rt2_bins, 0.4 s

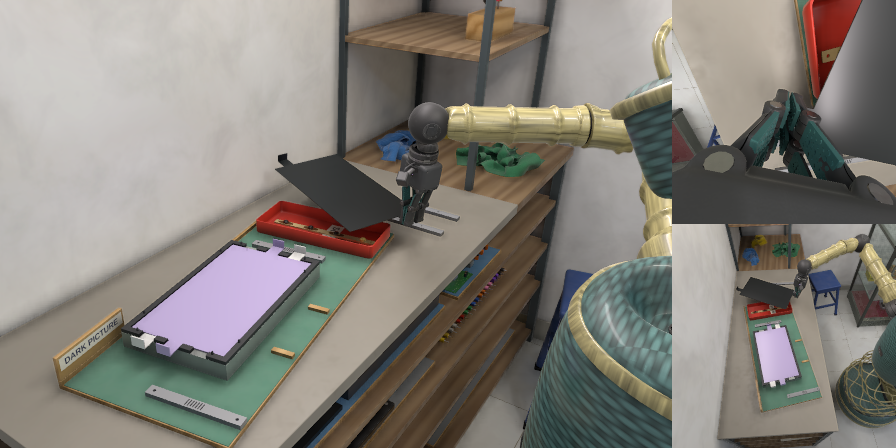R 660 -452 90, 12 -4 -99, 94 -33 13, 2. Camera 29 712 741, 52 -72 -46, -80 -59 1

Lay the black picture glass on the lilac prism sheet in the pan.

0 136 203 128 128 128 97 255
